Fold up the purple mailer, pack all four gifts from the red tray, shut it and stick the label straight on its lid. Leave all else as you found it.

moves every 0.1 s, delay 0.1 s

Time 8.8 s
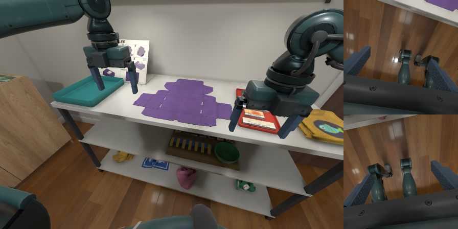C537 R554561307500600500598500479110e614517264 L456549344501600499598499479110e398507298 E512538

hold
B503502500
B510507498
B521514496
B532521495
B541527494
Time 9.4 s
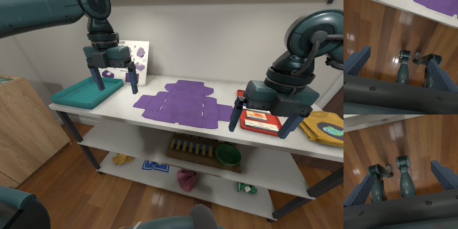C537 R554561307500600500598500479110e614517265 L456549344501600500598499479110e398507298 E512538

B547532493
B551535492
B552535491
B550534491
B547531492
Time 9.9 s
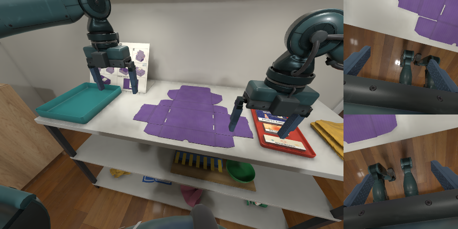C538 R554561307500600500598500479110e615517262 L456549344501600499598499479110e399506295 E512538

B541528494
B534523495
B524516496
B514509497
hold
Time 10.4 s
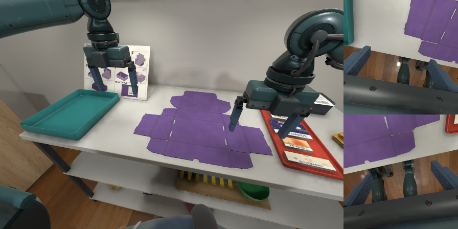C538 R554561307500600499598500479110e614517264 L456549344501600499598499479110e398506297 E512538

hold
hold
hold
hold
hold
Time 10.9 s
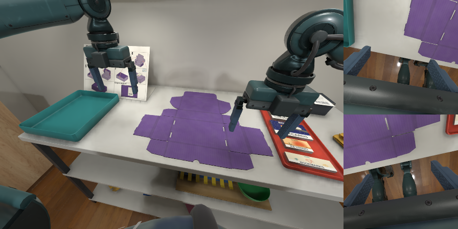C537 R554561307500600500598500479110e614517264 L456549344501600499598499479110e398507298 E512538

E499500
E484504
E459510
E436516
E431517
E448513
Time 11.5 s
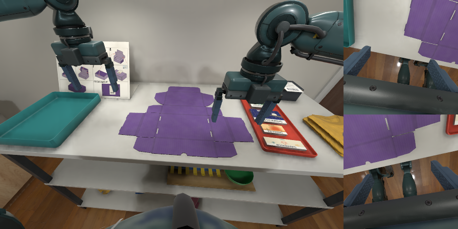C540 R537559318500600500600500499110e604516288 L433548334501600499600499499110e386505277 E500541

hold
hold
hold
hold
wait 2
R496504496502500500491
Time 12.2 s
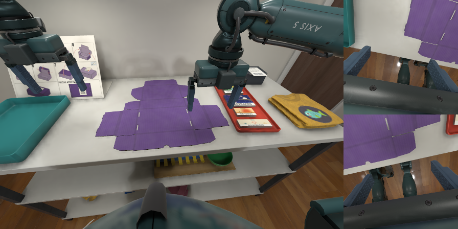C542 R527559321500600500600500509110e598516299 L422547327501600500600499509110e381505265 E494542

R490510491503500500469
R482518484506500501500
R476524479509500501460
R472527475510500501466
R471528473510500501460
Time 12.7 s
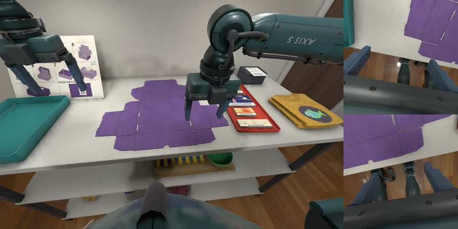C542 R519567314499599510600500509075e593516302 L422547327501600500600499509110e381505265 E494542

R471528473510500502461
R471528474510500502460
R471527474510500502460e456496515
R473526475509500501460
R479519481507500501465
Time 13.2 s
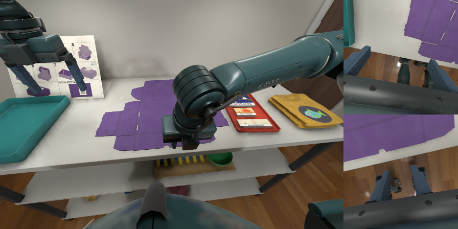C542 R502582300497595530600500509026e572515310 L422547327501600499600499509110e381505265 E494542

R486513488505500501500
R494506494
R498502498
hold
hold
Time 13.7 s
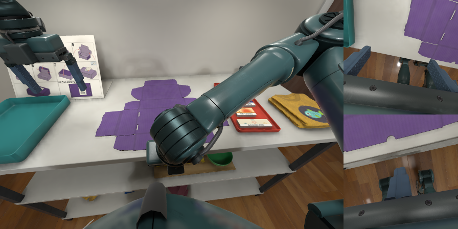C542 R499586296497594534600500509000e564515312 L422547327501600500600499509110e381505265 E494542

hold
L501501502501501500500
L502502506503503500500
L504504511504505500500
L506505516506507501500
L509506520508509501500
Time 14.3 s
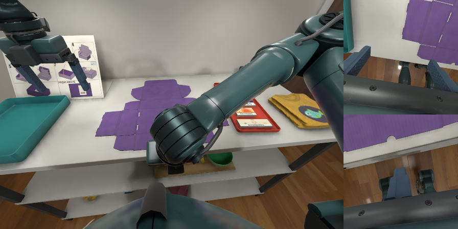C542 R499586296497594534600500509000e564515312 L424548331501600505600499503110e382505267 E494542

L511507524511511501500
L513508528513513501500
L516508532514516502500e506501509
L520507535516519503500
L524506537518521503500
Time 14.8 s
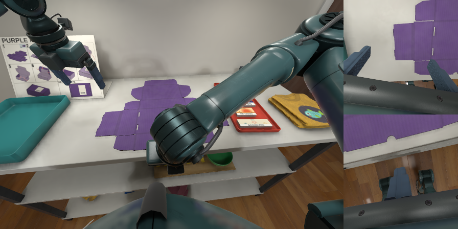C542 R499586296497594534600500509000e564515312 L433552348503595531596505473110e385506272 E494542

L528505538519524504500
L533503539521527505500
L540501538523529506500
L546499536525532506500e510508516
L554497532527535507500e511508516
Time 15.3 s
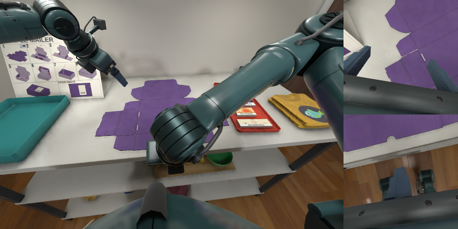C542 R499586296497594534600500509000e564515312 L451554365517580558575528440110e389511280 E494542

L560494526528537508500
L568492518531538508500
L572488510533540509500
L574485500537541510500
L574478493543542513500
